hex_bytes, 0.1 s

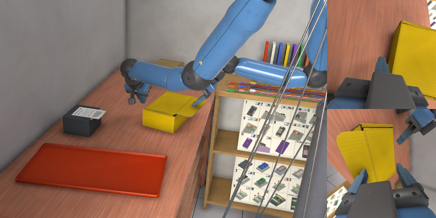R 127 597 1419, -64 72 28, -66 -70 28, 84. L -59 637 1443, 20 80 56, 94 1 -35, 0. Base. Camera 725, 2 43 90, 100 -4 0

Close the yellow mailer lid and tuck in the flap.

8057D38618008008001AC83C827876800800800FF5800800800
